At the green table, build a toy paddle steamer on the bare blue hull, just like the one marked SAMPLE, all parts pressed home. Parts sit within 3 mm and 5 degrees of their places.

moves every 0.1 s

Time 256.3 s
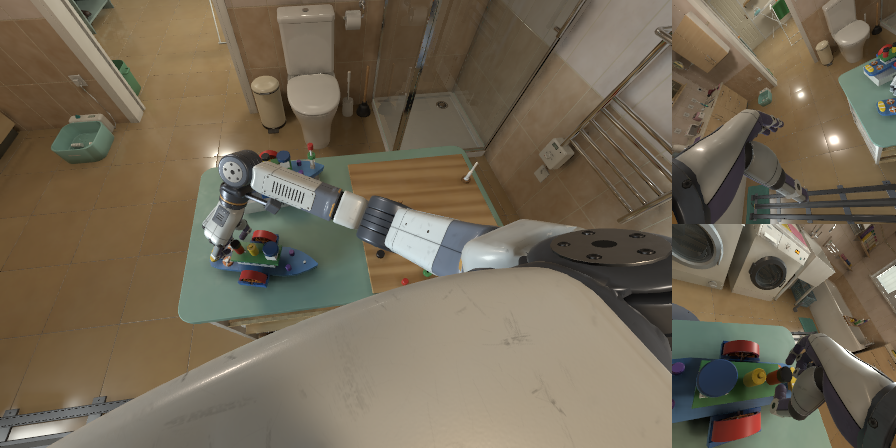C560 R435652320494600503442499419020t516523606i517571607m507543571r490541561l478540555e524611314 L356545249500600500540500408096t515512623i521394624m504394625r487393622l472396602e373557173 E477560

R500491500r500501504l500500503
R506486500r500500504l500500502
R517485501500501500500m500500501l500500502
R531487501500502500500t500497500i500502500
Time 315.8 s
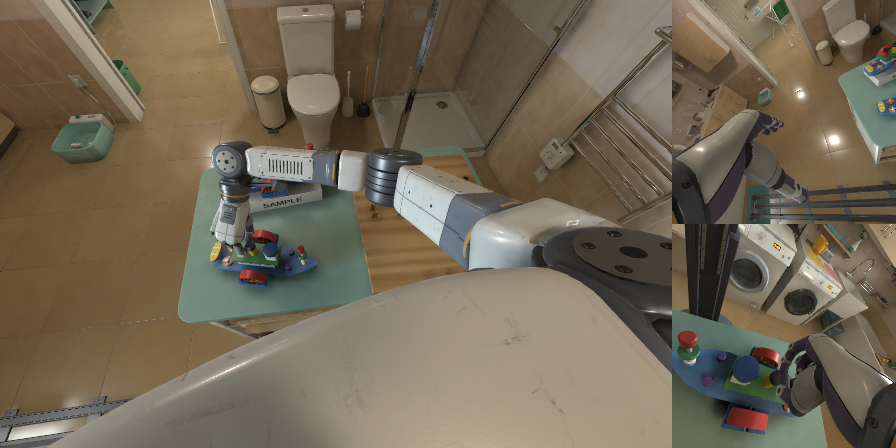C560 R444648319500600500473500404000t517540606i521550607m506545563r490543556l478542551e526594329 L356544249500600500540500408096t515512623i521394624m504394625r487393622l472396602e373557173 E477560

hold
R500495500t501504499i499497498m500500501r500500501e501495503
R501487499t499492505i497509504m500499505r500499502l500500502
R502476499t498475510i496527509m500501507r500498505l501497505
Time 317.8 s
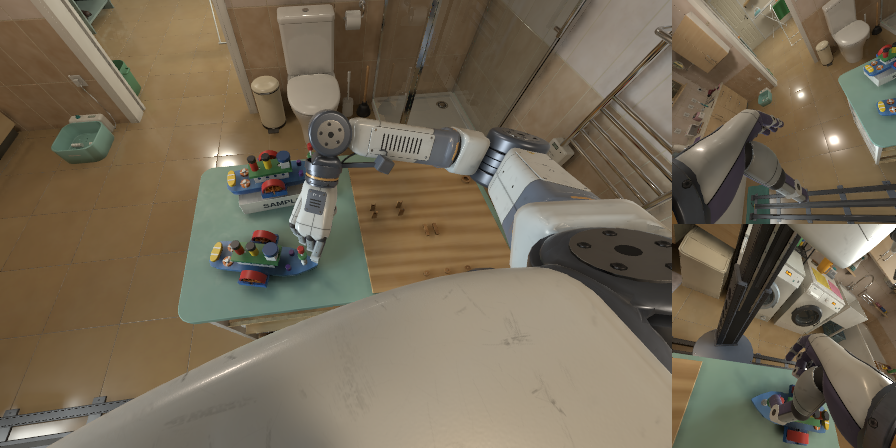C560 R493623310500600500473500404039t515510616i515584617m506544574r490541566l478540559e575586333 L356545249500600500540500408096t515512623i521394624m504394625r487393622l472396602e373557173 E477560

hold
hold
hold
hold
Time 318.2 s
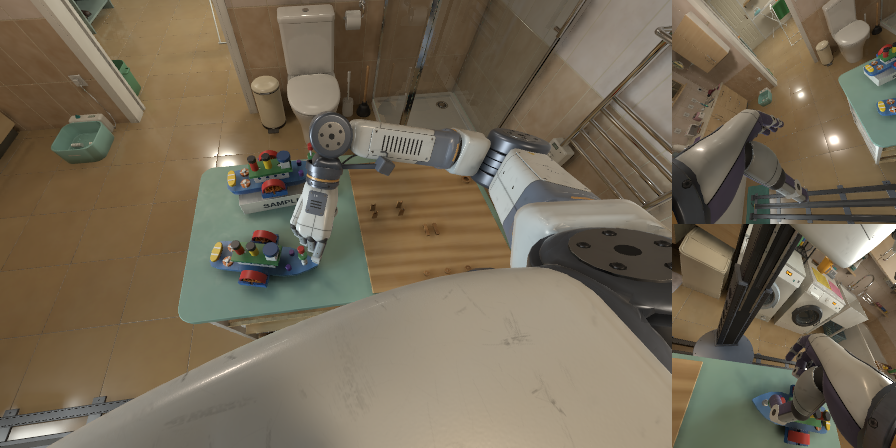C560 R493623310500600500473500404039t515510616i515584617m506544574r490541566l478540559e576586333 L356545249500600500540500408096t515512623i521394624m504394625r487393622l472396602e373557173 E477560

hold
hold
hold
hold
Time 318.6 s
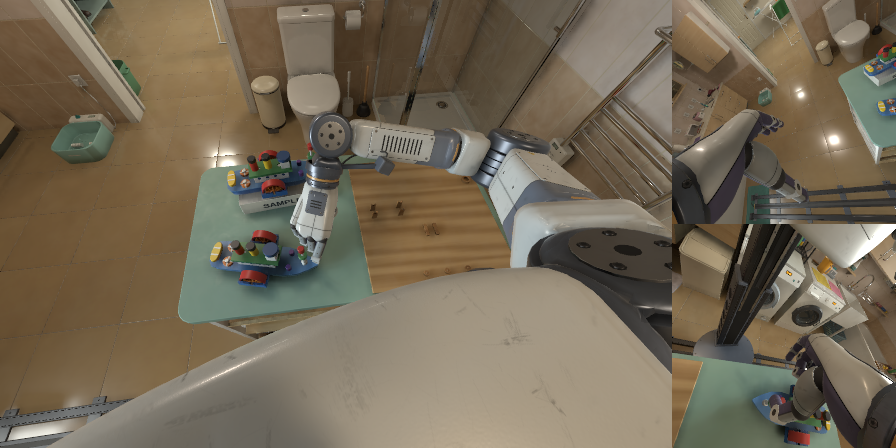C560 R493623310500600500473500404039t515510616i515584617m506544574r490541566l478540559e576586333 L356545249500600500540500408096t515512623i521394624m504394625r487393622l472396602e373557173 E477560

done
